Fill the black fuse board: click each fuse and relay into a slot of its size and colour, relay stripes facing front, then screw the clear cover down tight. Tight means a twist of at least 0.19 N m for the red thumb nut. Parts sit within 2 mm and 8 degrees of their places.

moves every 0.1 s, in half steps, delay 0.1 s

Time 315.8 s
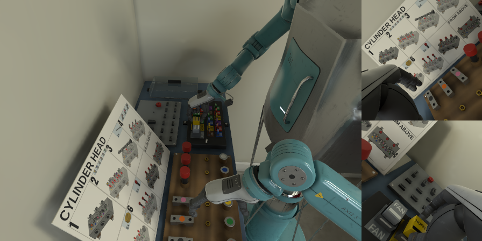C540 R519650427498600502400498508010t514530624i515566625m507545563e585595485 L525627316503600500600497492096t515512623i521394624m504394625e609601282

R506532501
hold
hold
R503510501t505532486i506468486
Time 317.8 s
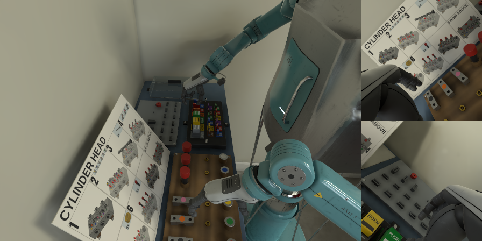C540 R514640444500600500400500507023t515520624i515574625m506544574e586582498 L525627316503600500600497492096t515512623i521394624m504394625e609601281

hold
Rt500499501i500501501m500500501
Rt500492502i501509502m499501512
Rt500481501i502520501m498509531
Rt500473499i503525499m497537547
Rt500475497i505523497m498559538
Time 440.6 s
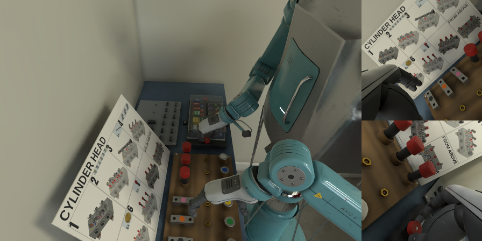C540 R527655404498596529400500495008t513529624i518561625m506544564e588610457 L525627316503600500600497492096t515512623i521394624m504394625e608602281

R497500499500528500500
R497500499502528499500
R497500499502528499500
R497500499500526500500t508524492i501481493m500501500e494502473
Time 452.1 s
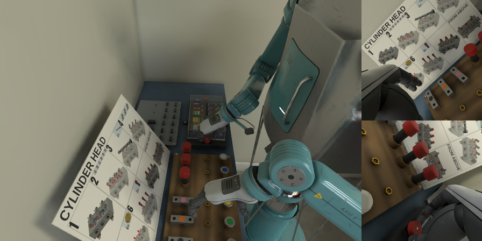C540 R527655404491596528404500470014t514526625i515565625m506545563e587608463 L525627316503600500600497492096t515512623i521394624m504394625e608602281

R502500503500468500500t499497499
R501500504499488498500i500500501
Rt496497500i500499500
R498502504500500500500t495496500i500499500
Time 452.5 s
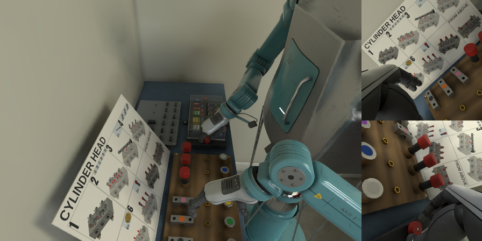C540 R528655403488596526410500457014t516526624i515566625m506545563e586606468 L525627316503600500600497492096t515512623i521394624m504394625e608602281

hold
R499500506t498499501i500500501m500499512
Rt499502501i500498501
Rt499503501i500497501
Rt499505500i500495500
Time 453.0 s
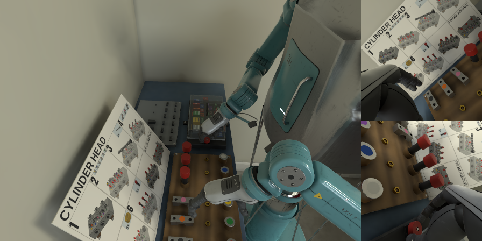C540 R528654403488596526410500457012t517527625i515566626m506543574e586606468 L525627316503600500600497492096t515512623i521394624m504394625e608602281

R498502504t499501499i500498499
Rt499510497i501489496m500500498
Rt500519494i503480493m500500497
Rt501525491i504475490
Rm500500497
Rm500500497
R498500501500502500500m500500497
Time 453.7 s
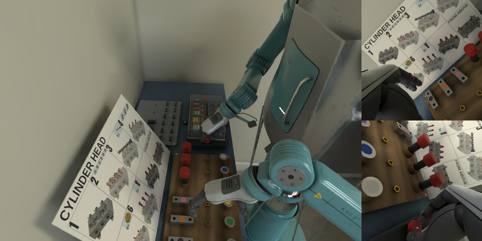C540 R528655404488596526410500457009t518529624i515563625m506544571e586606468 L525627316503600500600497492096t515512623i521394624m504394625e608602281

R498500501500510500500m500500497
R497500502501518502500
R497500502501524502500t499523492m500500497
R497500502500530500500
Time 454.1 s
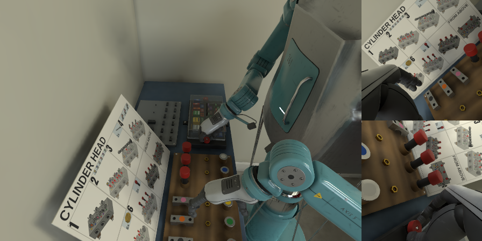C540 R527655404490596527406500465009t517529624i515563625m506544568e587607466 L525627316503600500600497492096t515512623i521394624m504394625e608602281

R497500502500532500500i504477491m500500497
R497500502500534500500
R497500502500534500500t503524491m500500497e498510462
R498500504502534499500
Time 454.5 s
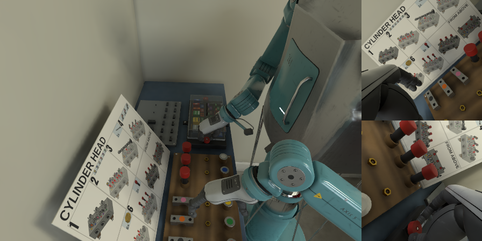C540 R527655404498596528400500491009t513529624i515562625m507544564e588610457 L525627316503600500600497492096t515512623i521394624m504394625e608602281

R498500504503534501500
R498500504501534502500
R499500503500534500500t507525491i504479492m500501500
R499498503500534500500
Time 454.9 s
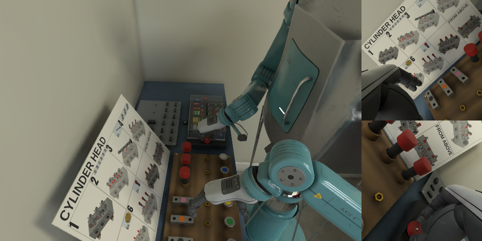C540 R527655404503596529401500511009t511528624i516561624m507544563e589612451 L525627316503600500600497492096t515512623i521394624m504394625e608602281

R499498503502530499500
R498500501502524499500t510526491i502480492
R500500500500516500500
hold
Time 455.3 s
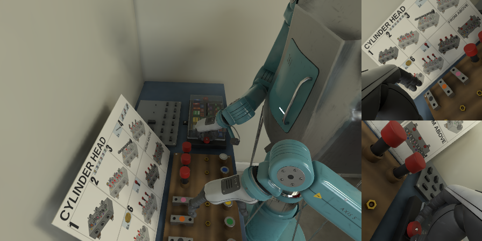C540 R527655404508596528405500530009t510528624i518560624m507545563e589613444 L525627316503600500600497492096t515512623i521394624m504394625e608602281

Rt513526491
hold
hold
R503500501501486497500t507514497i500490497
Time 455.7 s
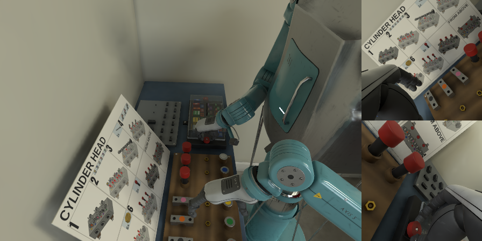C540 R527655404509596528405499531009t510528624i518560624m507545563e589613443 L525627316503600500600497492096t515512623i521394624m504394625e608602281

R503500501501470497500t499500500i500499500
R503500501500458500500t499499500i500501500e496492551
R504500499500450500500t499499500i500501500
R506500501500446500500t500499500i501502500
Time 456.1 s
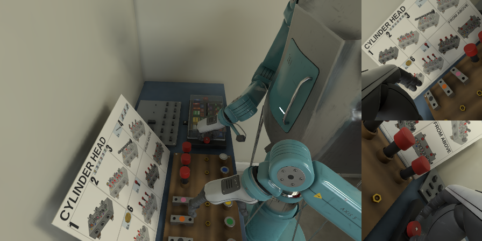C540 R527655404502596529400500508012t510526624i518562625m507545563e589612449 L525627316503600500600497492096t515512623i521394624m504394625e608602281

R504500499499448498500t500498500i501502500
R503500501500468500500t499497499i501502499
R499500503500488500500t497496499
hold
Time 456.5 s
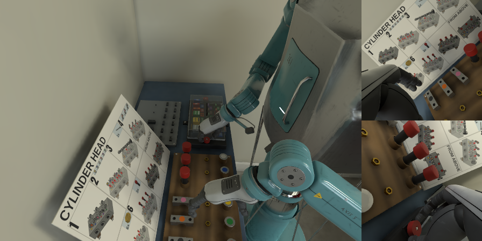C540 R527655404494596529402500479015t513525624i519565625m507545563e588609460 L525627316503600500600497492096t515512623i521394624m504394625e608602281

Rt495497499
Rt501500501i496503501m500499511
Rt502503501i496501501
hold
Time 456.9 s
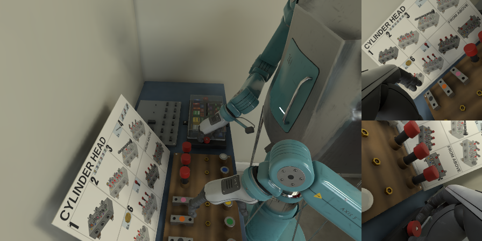C540 R527655404494596528402500478015t514525624i516567625m507543571e588609461 L525627316503600500600497492096t515512623i521394624m504394625e608602281

Rt501504500i499497500
Rt500505500i500496500
Rt501500500i500496500
Rt500499500i500496500
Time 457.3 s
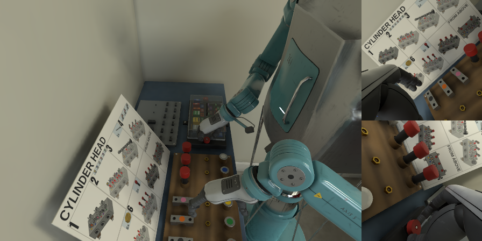C540 R527655404494596529402500478012t515527625i515565625m507544574e588609461 L525627316503600500600497492096t515512623i521394624m504394625e608602281

Rt501505499
Rt501515496i502488496m500500498
Rt502525492i503480492m500500497
Rt502527491i504478491m500500497
Ri504478491m500500497
Rm500500497
R499500498500506500500m500500497
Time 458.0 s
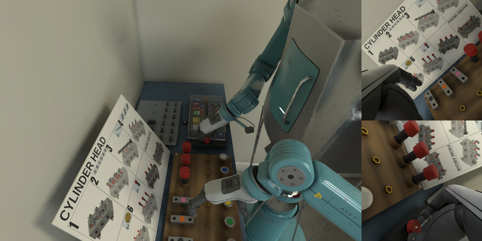C540 R527655404494596529402500478009t515529624i515562625m507544570e588609461 L525627316503600500600497492096t515512623i521394624m504394625e608602281

R499500498500514500500m500500497
R499500498500518500500
R499500498500520500500m500500497
R497500499500522500500
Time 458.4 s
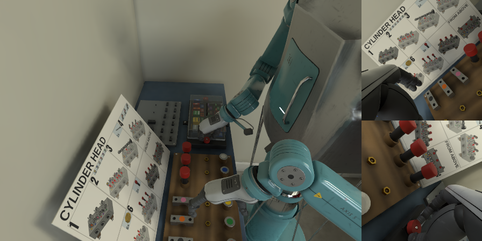C540 R527655404497596529401500489009t513529624i515562625m507544567e589610457 L525627316503600500600497492096t515512623i521394624m504394625e608602281

R497500499500522500500t505525491m500500497
R498500501500524500500e496504476
R498500501500524500500
R498500501500524500500
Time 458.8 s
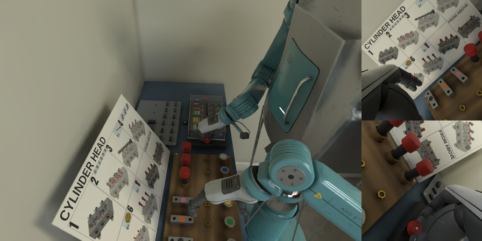C540 R527655404502596529400500505008t511529624i516561625m507544564e589611451 L525627316503600500600497492096t515512623i521394624m504394625e608602281

R498500501500524500500t508526491m500501499
R500500500502522499500
R500498500502522499500t511526491i503480492
R500498500500520500500
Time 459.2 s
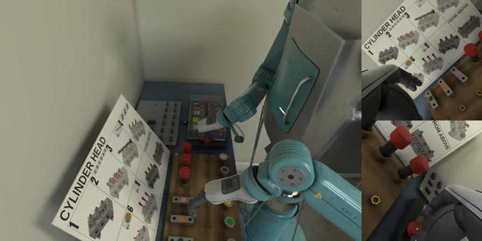C540 R527655404506596528402500522009t509529624i516561624m507545563e589612445 L525627316503600500600497492096t515512623i521394624m504394625e608602281

R501498502500518500500 L500500500
hold
Rt513526490
R501500497500502500500
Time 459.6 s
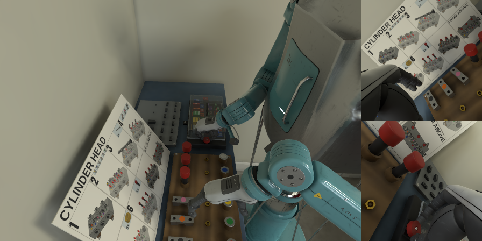C540 R527655405509596528405500531008t511530624i516561624m507545563e589612443 L525627316503600500600497492096t515512623i521394624m504394625e608602281

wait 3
Rt512525491
hold
hold
R499500496497486499500t506513497i501490497
